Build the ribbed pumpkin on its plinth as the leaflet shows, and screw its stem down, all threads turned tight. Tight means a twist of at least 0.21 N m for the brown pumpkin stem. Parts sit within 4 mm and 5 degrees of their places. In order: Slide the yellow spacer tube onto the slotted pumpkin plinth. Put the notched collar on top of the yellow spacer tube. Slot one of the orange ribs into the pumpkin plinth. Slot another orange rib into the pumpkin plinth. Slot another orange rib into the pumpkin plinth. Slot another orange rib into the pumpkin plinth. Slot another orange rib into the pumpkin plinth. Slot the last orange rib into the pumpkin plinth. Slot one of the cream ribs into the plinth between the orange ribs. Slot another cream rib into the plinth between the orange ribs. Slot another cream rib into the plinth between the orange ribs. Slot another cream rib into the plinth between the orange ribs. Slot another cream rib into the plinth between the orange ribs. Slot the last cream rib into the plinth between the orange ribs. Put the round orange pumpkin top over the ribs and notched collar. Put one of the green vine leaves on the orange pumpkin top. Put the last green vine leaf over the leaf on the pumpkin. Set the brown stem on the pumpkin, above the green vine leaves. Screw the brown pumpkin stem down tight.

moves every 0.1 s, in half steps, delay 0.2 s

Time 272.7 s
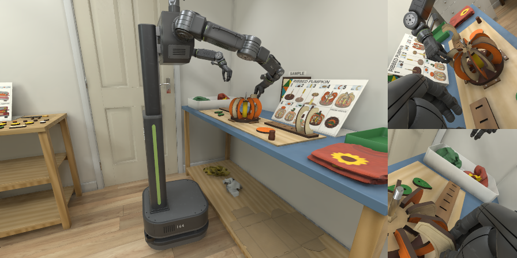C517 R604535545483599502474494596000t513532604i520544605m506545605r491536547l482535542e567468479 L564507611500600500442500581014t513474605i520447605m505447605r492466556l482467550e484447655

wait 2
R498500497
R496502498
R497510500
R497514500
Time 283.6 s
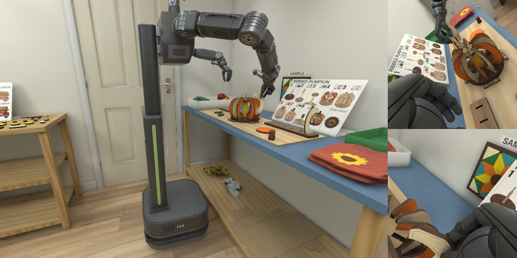C517 R604530522475593529568495573000t512532604i520543606m505545605r492536547l482535542e558456440 L564507611500600500442500581014t513474605i520447605m505447605r492466556l482467550e484447655

R489508509502508503500
R479518516503516508500
R476526518503516508500
R479528516502512506500
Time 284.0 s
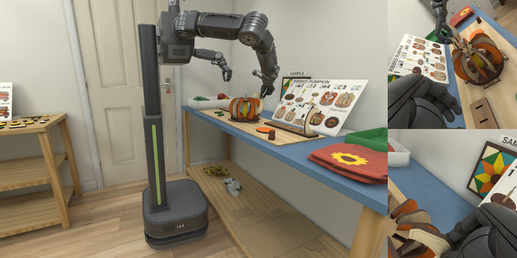C517 R603531523475592530570496571000t512532604i520543606m505545605r492536547l482535542e558456440 L564507611500600500442500581014t513474605i520447605m505447605r492466556l482467550e484447655

R487520510502508503500
hold
hold
hold
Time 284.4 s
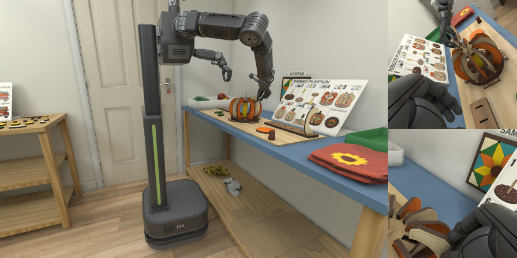C517 R600536525474591533575497566000t512532604i520543606m505545605r492536547l482535542e560456443 L564507611500600500442500581014t513474605i520447605m505447605r492466556l482467550e484447655

R497504500
R497508500
R497512500
R497512500
R497508500
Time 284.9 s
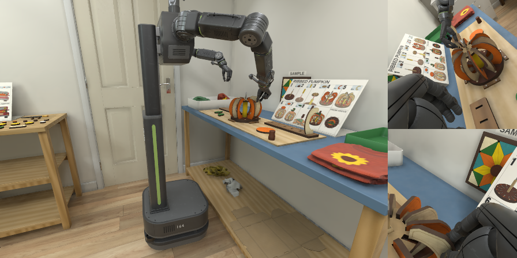C517 R600536525474591534575497566000t512532604i520543606m505545605r492536547l482535542e560457443 L564507611500600500442500581014t513474605i520447605m505447605r492466556l482467550e484447655

Rt508536478i493478488
hold
hold
R494500502495500496500
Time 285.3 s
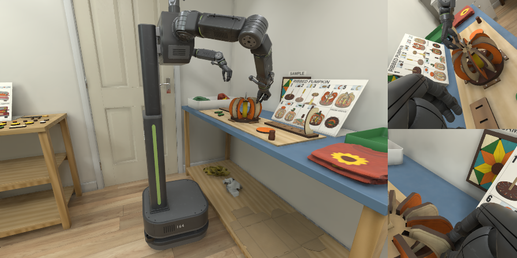C517 R600538526474591534575497566000t512532604i520543606m505545605r492536547l482535542e560458443 L564507611500600500442500581014t513474605i520447605m505447605r492466556l482467550e484447655

R489502506494500495500
R486502508494498492500e510486513
R486502508494498492500t505528486i495483492m499487493e496512498
R491502505495500494500t502510497i498494498m500495498
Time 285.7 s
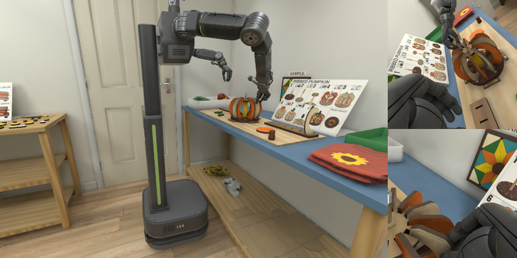C517 R599539526476592531575497566000t512532604i520543606m505545605r492536547l482535542e561455445 L564507611500600500442500581014t513474605i520447605m505447605r492466556l482467550e484447655

R496502501t500499500i500501500m500501500
Rt500499500
Rt500499500i501504501m500502500
Rt500499499i500504500m500503499
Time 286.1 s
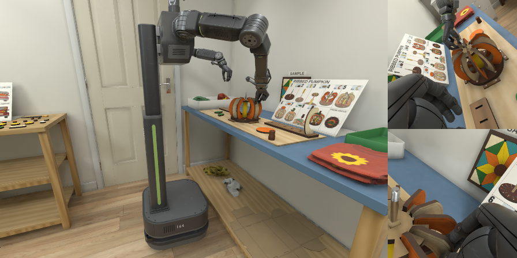C517 R599539527479593529575496566003t512529605i520544606m505546605r492536547l482535542e561457444 L564507611500600500442500581014t513474605i520447605m505447605r492466556l482467550e484447655

Rt501496499i500504498m500506500r500500501l500500501
Rt501495499i501511498m500506500r500498503l500499503
R497496500t501497500i500511499m500504500r500499505l501499505
R499484496t500500501i500506500m500501500r500499503l500499504
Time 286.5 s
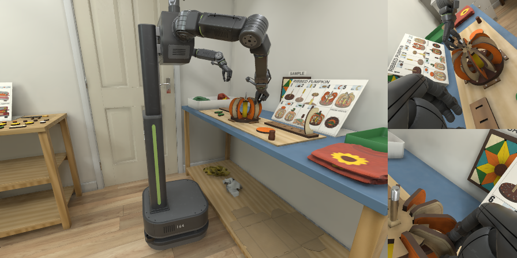C517 R599540527479593529575496566008t512527604i520545606m505550605r492535547l481535543e561458445 L564507611500600500442500581014t513474605i520447605m505447605r492466556l482467550e484447655

R503466490r500500502l500500502
R507438487r500500502l500500501
R510418480500504500500t500498500i500502500m500503500l500500501
R517422459500522500500
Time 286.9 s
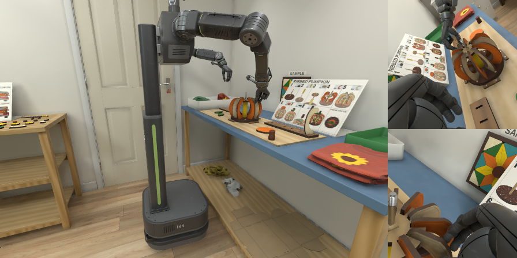C517 R599536526479593529575496566015t513525605i520553605m505552605r492534551l481534547e560456444 L564507611500600500442500581014t513474605i520447605m505447605r492466556l482467550e484447655

R524440433498546501500r500500502l500500501
R534466410498564501500l501500501
R541484397498576501500r500500502l501499502
R547496390500580500500l500500501
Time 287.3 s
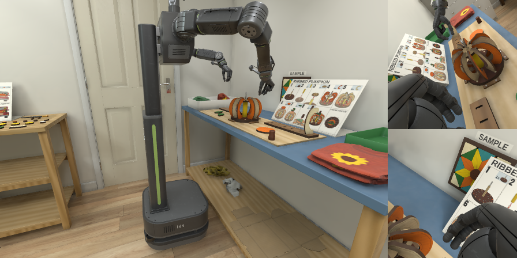C517 R603524518484594531585497552019t512523605i520556605m505555605r492534554l481533548e556450435 L564507611500600500442500581014t513474605i520447605m505447605r492466556l482467550e484447655

R547498390500582500500l500500501
R547500390500582500500e471508472
R545500392498582501500e482502483
R545500392498582501500e490500490
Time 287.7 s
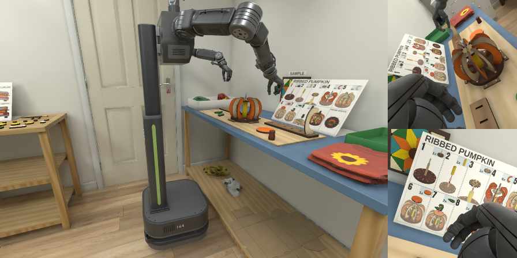C517 R612523498500594535600498507020t513523605i520556605m505555605r492534555l482533550e547454426 L564507611500600500442500581014t513474605i520447605m505447605r492466556l482467550e484447655

R543500393498580501500
R543500393498580501500
R545500394498582501500
R545500394498582501500
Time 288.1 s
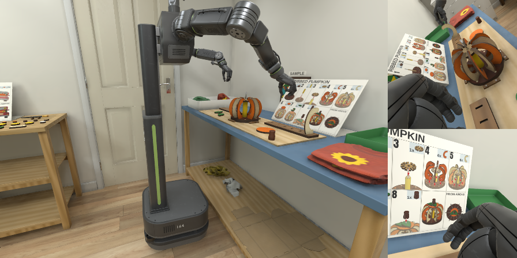C517 R620523479516594531591499458020t512523605i520556605m505555605r492534555l482533550e544454423 L564507611500600500442500581014t513474605i520447605m505447605r492466556l482467550e484447655

R543504396500580503500
R542510401500576503500e530508532
R538518412500570500500
R525530440500548500500
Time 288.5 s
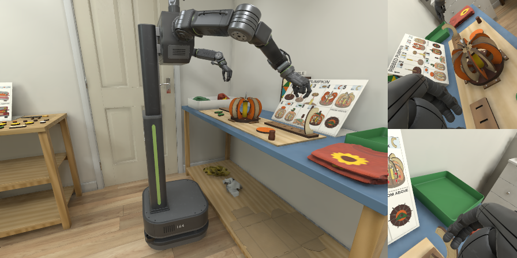C517 R629523459528594521560500420020t513523605i520556605m505555605r492534555l482533550e546455425 L564507611500600500442500581014t513474605i520447605m505447605r492466556l482467550e484447655

R511536469498526501500
R503528490498510501500
hold
hold
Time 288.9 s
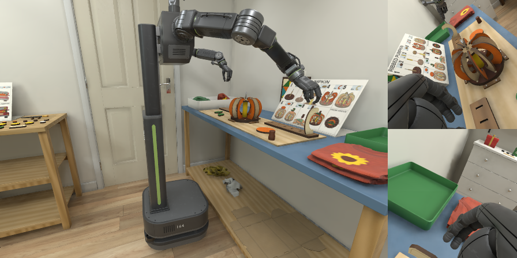C517 R634528449532594513536500407020t512523605i520556605m505555605r492534555l482533550e550457429 L564507611500600500442500581014t513474605i520447605m505447605r492466556l482467550e484447655

hold
R497512500
R497526500
R498544501
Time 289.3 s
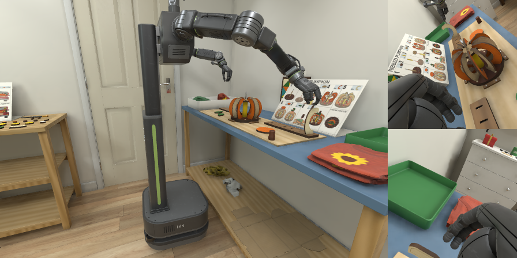C517 R634529449532594512536500407020t512523605i520556605m505555605r492534555l482533550e551458430 L564507611500600500442500581014t513474605i520447605m505447605r492466556l482467550e484447655

R497552502t500503500i500498500m500498500
R496550501t500505500i500495500m500496500
R496540501t500505500
R497524500t500505500i500495500m500496500
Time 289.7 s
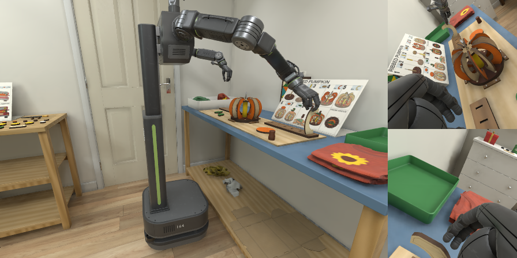C517 R634537449532594512536500407018t513525605i520555605m505555605r492534555l482533550e551462433 L564507611500600500442500581014t513474605i520447605m505447605r492466556l482467550e484447655

Rt500505500i500495500m500496500
R497502500t500505500i500495500m500496500
Rt500505500i500495500m500496500
Rt500502500i500496500m500496500
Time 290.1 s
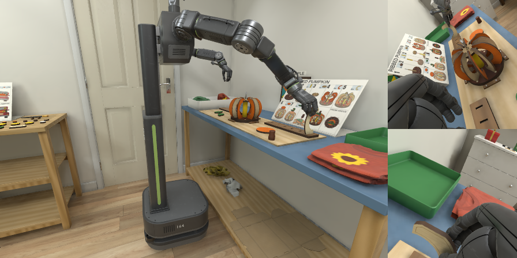C517 R634542449532594512536500407006t513531605i520549605m505550605r492534555l482533550e552464435 L564507611500600500442500581014t513474605i520447605m505447605r492466556l482467550e484447655

Rt500502499i499498499m499500500
Rt502517493i498493497m499494497r500500499l500500499
R500498500t504531484i496487493m499488493r500500497l500500498
R497488500t506538476i496481490m499483489l501500498
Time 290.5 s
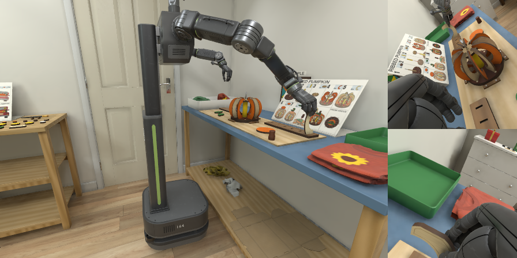C517 R633541449532594512536500407004t513531605i520546606m505548605r492534555l482533550e552464435 L564507611500600500442500581014t513474605i520447605m505447605r492466556l482467550e484447655

R497474500t506536477l501500498
R494456499t506535478r500500498l501501498
R490438500499496498500t506534478r500500498l500500498e492468476
R476414501499490498500r500500498l500500498e477454457
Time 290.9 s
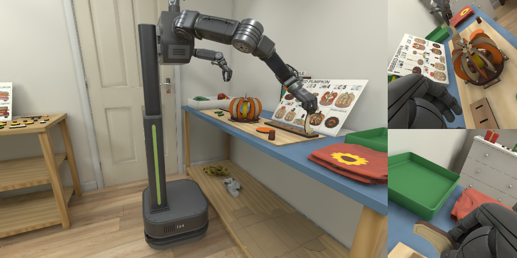C517 R634539449532594512536500407000t512534604i518547605m505547604r492534552l482533548e552464434 L564507611500600500442500581014t513474605i520447605m505447605r492466556l482467550e484447655

R459398506500482497500e463444443
R436410529502472499500i497480490r500500498l500500498e455452442
R420434557502464499500e454468450
R410464583500460497500
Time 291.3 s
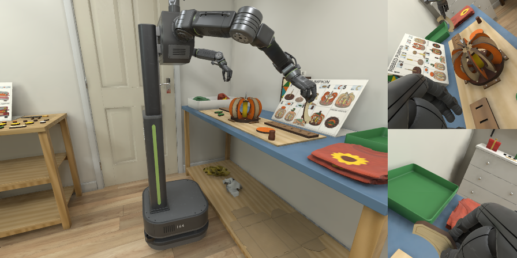C517 R629524450532594514542499409000t512535604i519547605m505547604r492534550l482533545e548456427 L564507611500600500442500581014t513474605i520447605m505447605r492466556l482467550e484447655

R408484597500458497500t505534479r500501498l500501499
R409498604500458497500
R407502605502458499500
R407500605502458499500
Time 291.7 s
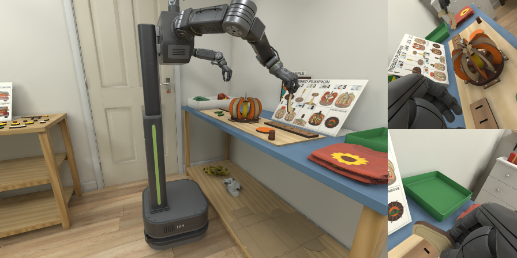C517 R614518465530593521562497422000t513535604i520547605m505547604r492535548l482534544e540452419 L564507611500600500442500581014t513474605i520447605m505447605r492466556l482467550e484447655

R405500606503458498500i496481490r499501499l500501499e507512509
R405500606503458498500e515514516
R407502608503458498500e524516524
R410506606502458499500
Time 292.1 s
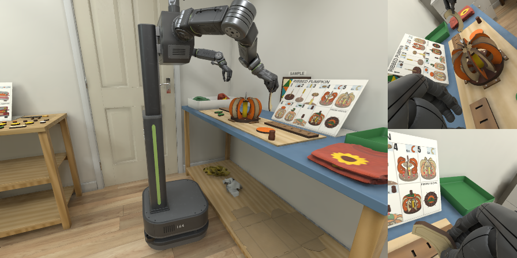C517 R598518484526592528580496440000t513534604i520546605m505547604r492535547l482535543e540454419 L564507611500600500442500581014t513474605i520447605m505447605r492466556l482467550e484447655

R415516606502458499500
R434538597503460498500
R455560586504464499500
R477562561503472500500
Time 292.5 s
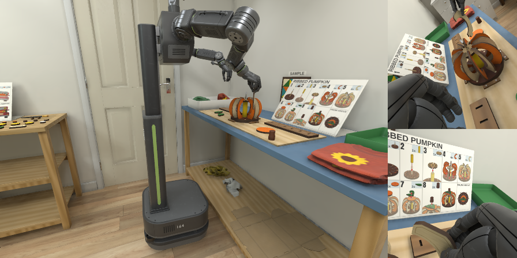C517 R583519503519592534592495462000t513534604i520546605m505547604r491536547l482535543e544458424 L564507611500600500442500581014t513474605i520447605m505447605r492466556l482467550e484447655

R491550537503482500500
R498530517502490499500
hold
hold
